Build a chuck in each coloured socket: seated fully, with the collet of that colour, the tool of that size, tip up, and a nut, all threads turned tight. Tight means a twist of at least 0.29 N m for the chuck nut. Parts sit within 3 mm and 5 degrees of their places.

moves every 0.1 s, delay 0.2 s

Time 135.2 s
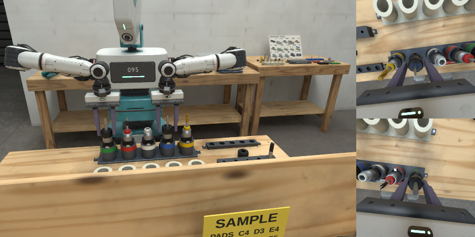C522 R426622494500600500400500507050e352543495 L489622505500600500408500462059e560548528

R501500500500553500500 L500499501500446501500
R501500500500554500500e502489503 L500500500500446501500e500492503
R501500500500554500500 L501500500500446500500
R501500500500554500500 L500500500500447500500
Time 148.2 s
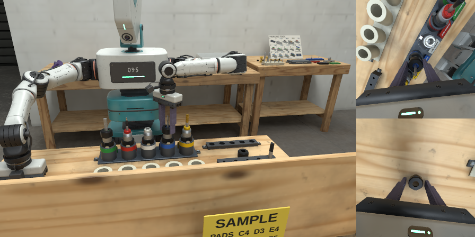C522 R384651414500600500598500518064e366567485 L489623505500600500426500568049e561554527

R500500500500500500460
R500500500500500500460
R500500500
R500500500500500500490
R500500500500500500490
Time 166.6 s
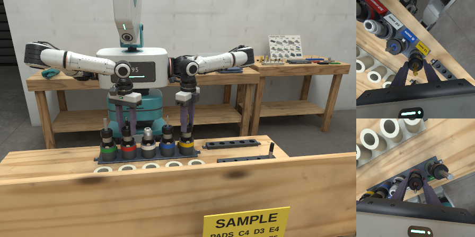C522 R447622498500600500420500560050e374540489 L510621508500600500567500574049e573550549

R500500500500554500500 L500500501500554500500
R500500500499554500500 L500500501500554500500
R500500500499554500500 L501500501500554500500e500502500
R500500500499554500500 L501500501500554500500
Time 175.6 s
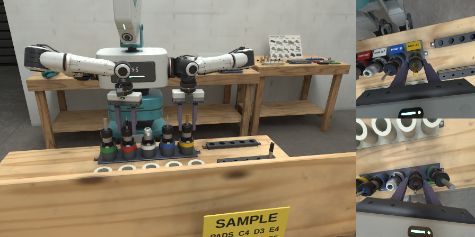C522 R447622498500600500406500533050e373541489 L510622508500600500600500491049e574552548

R500500500500553500500e502487505 L501500501500554499500e500501499
R500500500500553500500 L501500501500554500500
R500500500500554500500 L501500501500554500500
R500500500500554500500e503486507 L501500500500554499500
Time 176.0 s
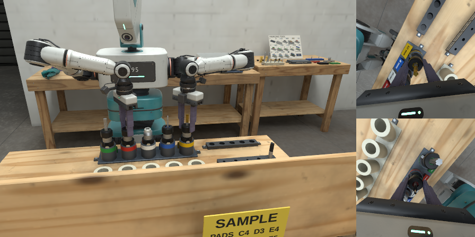C522 R447622498500600500459500591050e374536491 L510622508500600500561500421049e574554548

R500500500500554500500 L502500500500553499500e500500500
R500500500500554500500 L502500500500553500500
R500500500499554500500 L502500500500554500500
R500500500499554500500 L501500500500554499500
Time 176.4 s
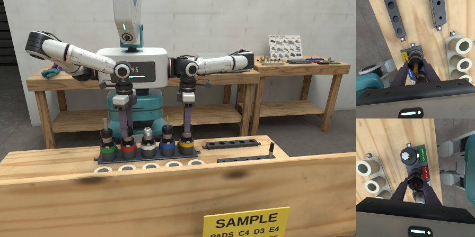C522 R447622498500600500530500595050e376531493 L510622508500600500494500400049e574554548

R500500500500554500500e507483510 L501500500499554500500e500501500
R500500500500553500500 L501500499500554500500
R500500500500553500500 L501500499500554500500
R500500500500554500500 L501500499500554500500
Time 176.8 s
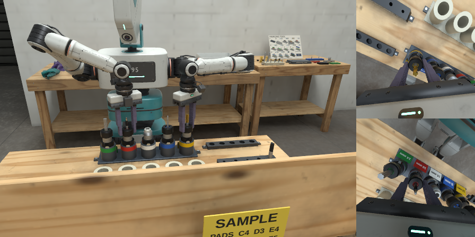C522 R447622498500600500594500533050e378523498 L510622509500600500417500445049e574556547

R500500500500554500500 L501500499499554500500e501503501
R500500500500554500500e513481517 L501500499499554500500
R500500500500554500500 L501500499500554500500
R500500500499550500500 L500500499500550500500
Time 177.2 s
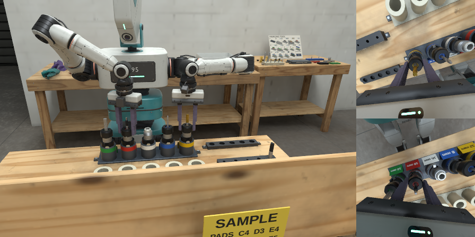C522 R447622498500600501589500454050e383516504 L510622509500600500403500524049e574558547

R500500500499531500500 L500500499500531500500e500499500
hold
hold
hold
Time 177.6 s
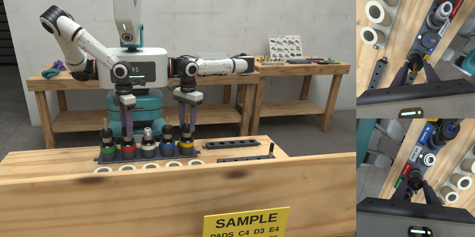C522 R447622498500600500548500412050e386511508 L510622508500600500432500573049e574558547

R500500500500500500510 L500500500500500500510
hold
hold
hold
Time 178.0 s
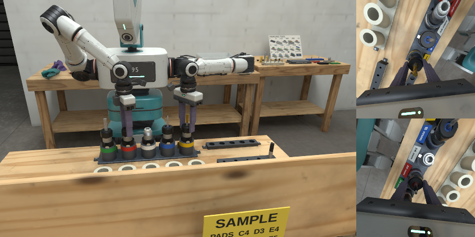C522 R447622498500600500548500412050e386511508 L510622509500600500432500574049e574558547

hold
hold
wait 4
R500500500500488501500 L500500500500488500500
R500500500500466501500 L500500500500466500500
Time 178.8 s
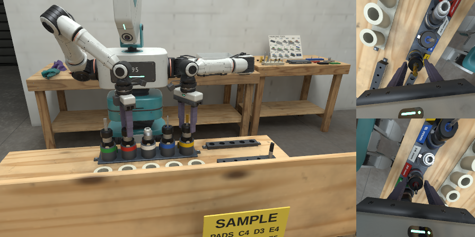C522 R447622498500600500548500412060e386511508 L510622508500600500432500573059e574558547

R500500499500451500500 L500500499500451500500
R500500499500447500500 L500500499500447500500e500496501
R500500500500446500500 L500500500500446500500
R500500500500446500500 L500500500500446500500
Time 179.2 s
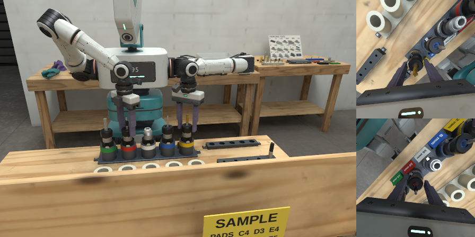C522 R447622498500600500581500441060e383515504 L510622508500600500407500537059e574558547

R500501500500446500500 L500500500500446500500e500496501
R500501500500447500500 L500500500500446500500
R500500501500447500500 L500500500500446500500
R500500500500446500500e494514492 L500500500500446500500
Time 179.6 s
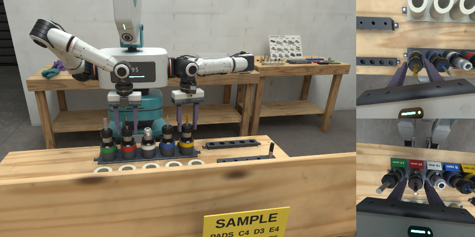C522 R447622498500600500595500530060e378525496 L510622508500600500415500448059e574556547

R500500500500446500500 L500500500500447500500e500494502
R500500500500447500500 L500500500500447500500
R500500500500447500500 L500500500500446500500
R500500500500446500500 L499500500500446500500
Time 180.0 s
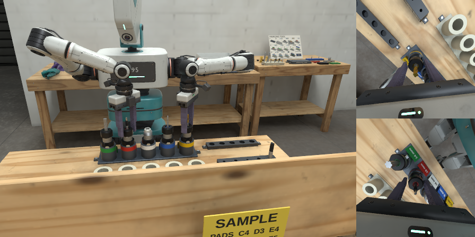C522 R447622498500600500543500590060e375532493 L510622508500600500480500402059e574554547

R500500500500446501500e498511494 L500500500499446500500e500496502
R500500500500446501500 L500500500499446500500
R501500500500446500500 L500500501500446500500
R500500500500447500500e498511496 L500500500500447500500e499496501
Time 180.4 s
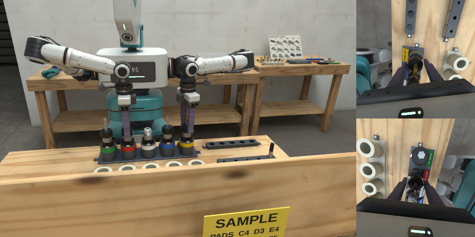C522 R447622498500600500463500593060e374538490 L510622508500600500558500419059e574553548

R499500500500447500500 L500500500500447500500
R500500501500446500500 L500500500500446500500
R500501500500446501500e500509496 L500500500500446500500e499496501
R500501500500446501500 L500500500500446500500
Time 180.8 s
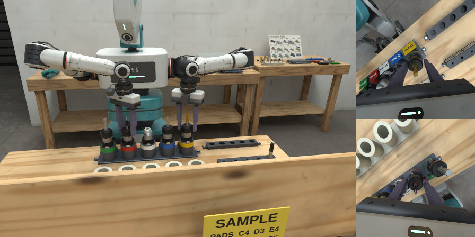C522 R447622498500600500407500537060e373543488 L510622509500600500599500487059e574552548

R500500500500446500500 L500500500500446500500
R500500500500447500500 L500500500500446500500e499495501
R500500500500447500500 L500500500500447500500
R500500500500446500500e501505499 L500500500500447500500
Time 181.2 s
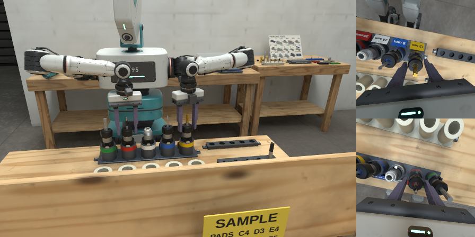C522 R447622498500600500410500456060e373548487 L510622508500600500577500564059e573550549

R500500499500446501500 L500500500500446500500
R500500500500446500500 L500500500500446500500
R500500500500459500500 L500500500500459500500e499494501
R500500500499481500500 L500500500500480500500
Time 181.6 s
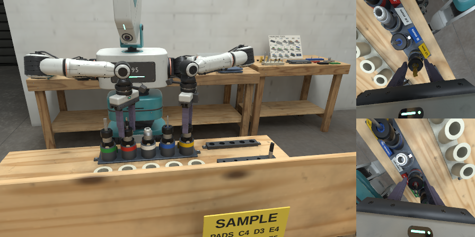C522 R447622498500600500471500404060e373551486 L510622508500600500505500600059e573549549

hold
hold
R500500500500500500460 L500500500501501500460
R500500500500500500460 L500499500500501500460
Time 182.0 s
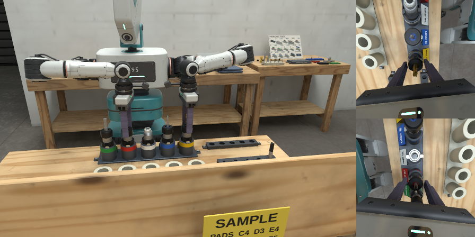C522 R447622498500600500498500400060e373552485 L510622508500600500477500597059e573548549

R500500500500500500460 L500500500500500500460
L500500500
R500500500500500500490
R500500500500500500490 L500500500500500500460
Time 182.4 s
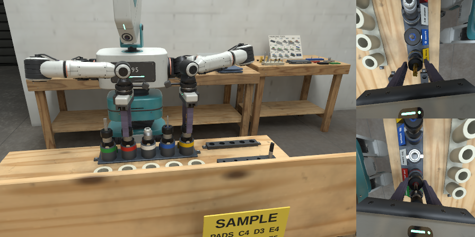C522 R447622498500600500498500400050e373552485 L510622508500600500478500597054e573548549

R500500500500500500490 L500500500500500500490
L500500500500500500490
L500500500500500500490
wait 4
R500500500500522500500 L500500500500523500500
R500500500500545500500 L500500500500546500500
R500500500500552500500e500490502 L500500500500553500500
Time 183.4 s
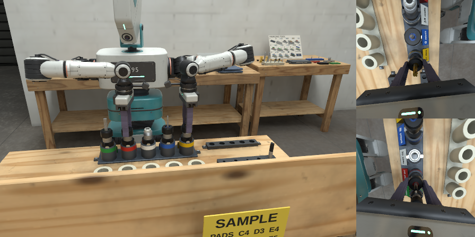C522 R447622498500600500485500401050e373552486 L510622508500600500491500600049e573548549

R500500500500552500500 L500500500500554500500
R500500500500552500500 L500500500500554500500e501502500
R500500500500552499500 L500500500500554500500
R500500500500552499500e500488504 L500500501500554500500
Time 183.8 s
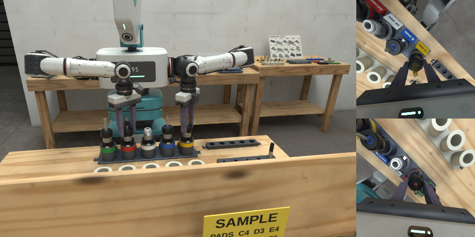C522 R447622498500600500419500442050e373548486 L510622508500600500567500574049e573550548

R500500500500553499500 L500500501500554500500
R500500500500553499500 L500500501500554500500
R500500500500552499500 L501500501500554500500e501503501
R500500500500552499500 L501500501500554500500
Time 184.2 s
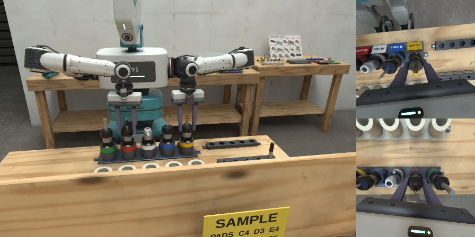C522 R447622498500600500402500518050e373543488 L510622508500600500600500501049e574552548

R500500500500552499500e501488505 L501500501500554500500
R500500500500552500500 L501500501500555500500
R500500500499553500500 L501500501500555500500e500500501
R500500500499553500500 L501500501500554500500
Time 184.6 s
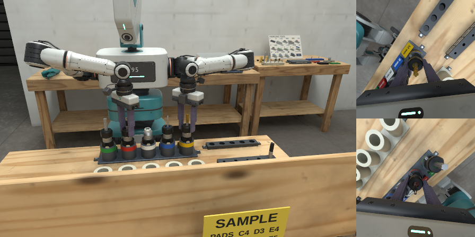C522 R447622498500600501444499583050e374539490 L510622508500600500568500427049e574554548

R500500500499552500500 L501500500500554500500
R501500500499552500500e504485507 L501500500500554500500
R501500500499552500500 L501500500500554500500
R501500500499552500500 L501500500500554500500e500503499
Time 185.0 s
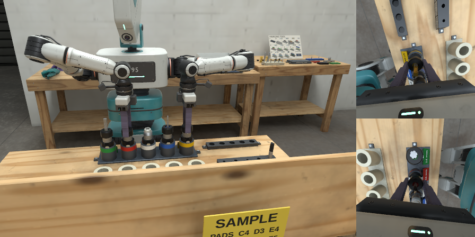C522 R447623498500600501521499598050e375533492 L510622508500600500493500400049e574555548

R500500500499552500500 L501500500500554500500
R500500500499552500500 L501500500500554500500
R500500500500553500500e507483511 L501500500500554500500e500501499
R500500500500553500500 L501500499500554500500
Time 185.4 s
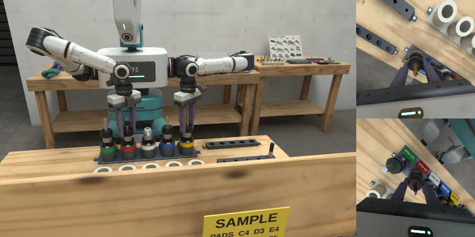C522 R447623498500600500585499553050e377527495 L510622509500600500422500438049e574557547

R500500500500550500500 L501500499500552500500
R500500500500541500500 L501500499500543500500
R500500500500531500500 L501500499500531500500e500500500
R500500499500517500500 L501500499500517499500
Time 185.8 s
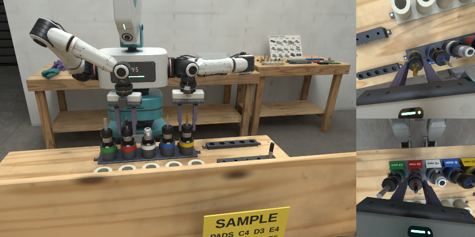C522 R447623498500600500599500484050e380521499 L510622509499600500400499508049e574558547

hold
R500500499500502500500
hold
R500500499500503500500 L501500500500502500510
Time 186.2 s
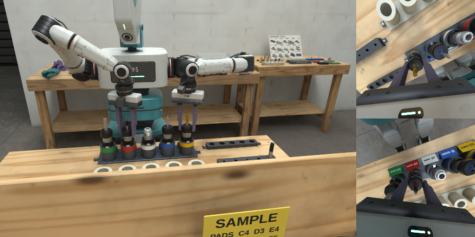C522 R447623499500600500595500470050e381519500 L510622508500600500402500521049e574558547

R500500499500512500500
R499500499500520500500
R500500500500515500500 L500500500
R500500500
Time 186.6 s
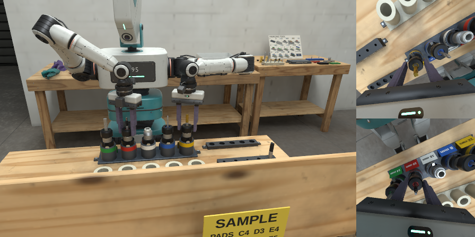C522 R447623498500600500590500455049e381518501 L510622508500600500402500522059e574558547

hold
hold
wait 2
R500500500500511500500
R500500500500520500500
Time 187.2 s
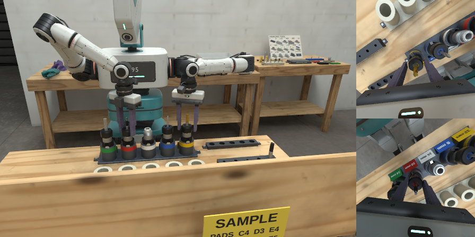C522 R447623498500600500587500451048e382518502 L510622508500600500403500522059e574558547

R500500500500515500500
R500500500500507500500
hold
hold
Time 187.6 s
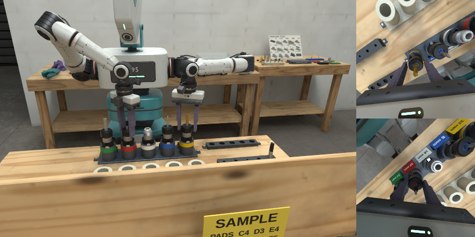C522 R447623498500600500578500437049e383516503 L510622508500600500403500522059e574558547

R500500500500502500510 L500485500
L500469500500499500500
L500456500500494500500
L501450499500488500470e495478501
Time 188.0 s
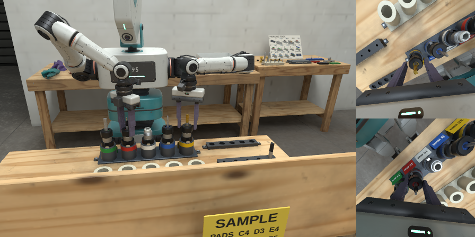C522 R447623498500600500577500437056e383516503 L510616508500600500402500522059e574555547

L508451498500484500500e497480505
R500497500 L518458496500482500500e500487509
R500487500 L534477492500483500500e506499516
R500474500 L547496489501484500500e511510522
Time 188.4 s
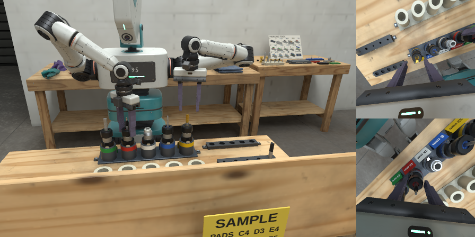C522 R447622498500600500577500436059e382516503 L514595507500600500400500499047e573548550

R500462500 L552508488501484500500
R500455500 L552514488500485499500
R498452500 L552517488499485499500
R492455499 L552518487500485499500
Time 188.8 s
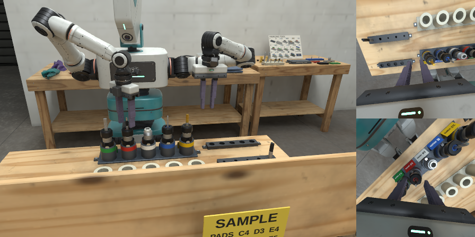C522 R447609498500600500576500436059e379513506 L533595503499600500402499478029e577552557

R476469497 L551519487500485499500
R460484494 L551519487500484498500
R452495492e457505513 L551518487500484498500
R451500493e457509514 L551518487499485499500
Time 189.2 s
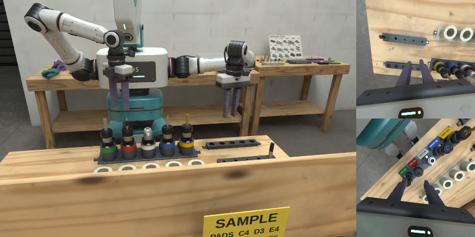C522 R437592497501600500577500436059e364510513 L558604497499600501412499453029e580559565

R453502493 L552518487499485499500e500500500
R455504493e459521508 L551519487500485499500e499500496
R463507495e466524502 L549521487499485498500
R473508496e477519501 L545524488499486498500
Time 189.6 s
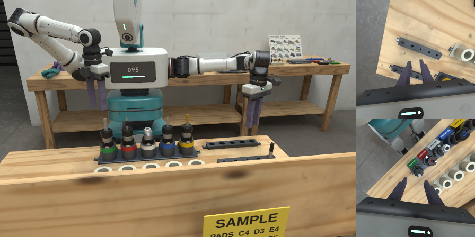C522 R416593494501600500577499436059e345517519 L580611492498600501425499434029e580560564

R486504498 L536524491500488499500
L524522494500491499500
L512513496
L504504498499499499500
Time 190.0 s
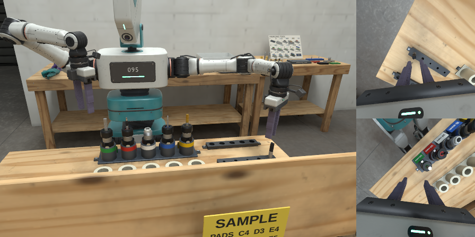C522 R409595493500600500577500436059e338522519 L596621488499600501439500421029e579561560

hold
hold
L500513499
L500526499
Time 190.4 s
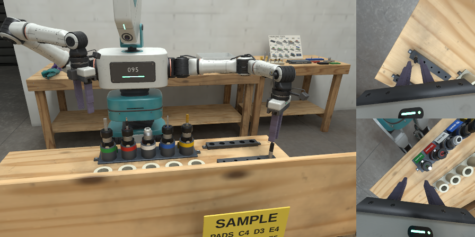C522 R409595493500600500577500436059e338522519 L597622488500600500440500420029e579562560

L500534499
L500534500
L500525500
L500513500
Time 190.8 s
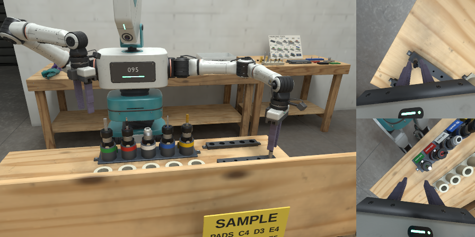C522 R409595493500600500576500436059e338522519 L597635487500600500440500420029e580565560

L500505500
hold
hold
L500500500500500500471
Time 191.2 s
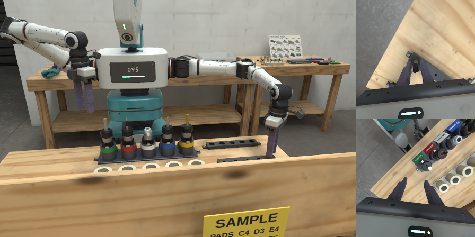C522 R409595493500600500577500436059e338522519 L597639487500600500440500420029e580566560

hold
hold
hold
hold
hold
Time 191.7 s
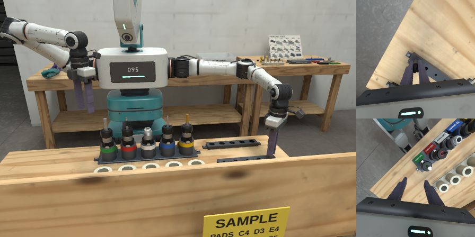C522 R409595493500600500577500436059e338522519 L597639487500600500440500420016e580566560

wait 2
L500493500
L500485500
L499477500
L498472500
L491465501
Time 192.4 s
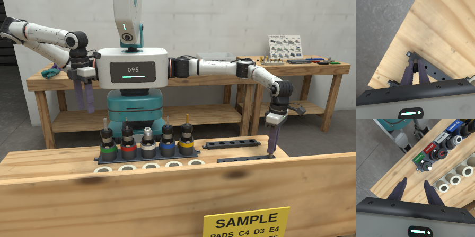C522 R409595493500600500577500436059e338522519 L597633487500600500440500420016e580565560

L480461502
L467468504
L455478505
L450484505e500493504
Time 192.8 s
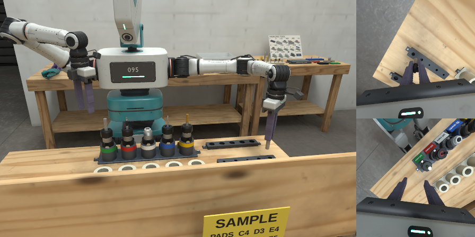C522 R409595493500600500577500436059e338522519 L588618488500600500440500420016e580562562

L450485506
L450484506
L449485505
L449485505
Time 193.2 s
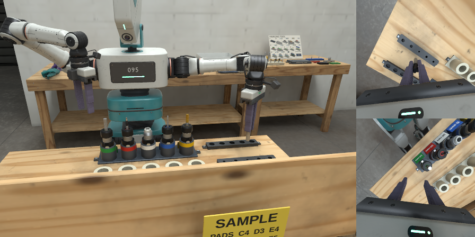C522 R409595493500600500576500436059e338522519 L566611491501600500440500420016e580560563

L449484505
L449484506
L449485506e492485482
L449485505
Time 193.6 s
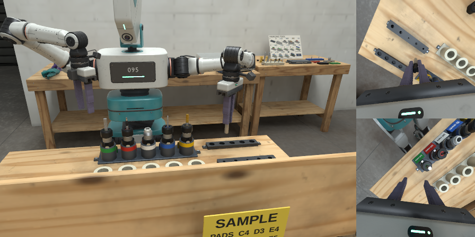C522 R409595493500600500577500436059e338522519 L544604493500600500440500420016e578556558

L449484505
L450484505
L450484505
L449485506e480479475
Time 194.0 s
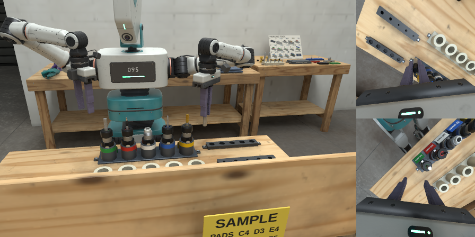C522 R409595493500600500577500436059e338522519 L522597496500600500440500420016e573549548

L449485505
L450485505
L450487505
L450497506
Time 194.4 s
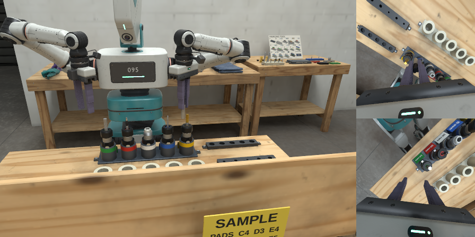C522 R409595493500600500577500436059e338522519 L500591498500600500440500420016e562540536

L451508506e469487476
L455519505e471492478
L461527504
L470526503
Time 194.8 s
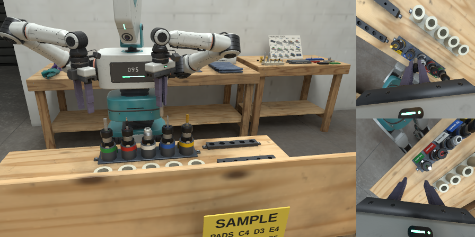C522 R409595493500600500577500436059e338522519 L478594501501600500440500420016e549534525

L478519502
L488510501
hold
hold
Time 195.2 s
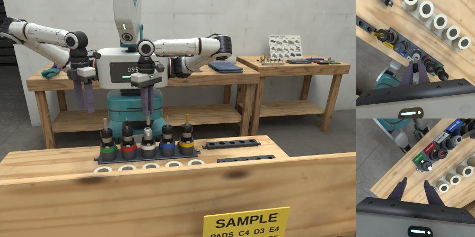C522 R409595493500600500577500436059e338522519 L468602502500600500440500420016e541536518

hold
L500503499
L499507498
L500507499
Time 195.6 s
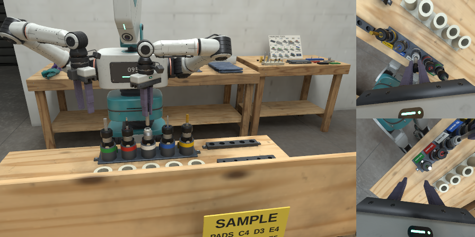C522 R409595493500600500577500436059e338522519 L468603502500600500440500420016e542536518

L500505500
R500500500
hold
hold
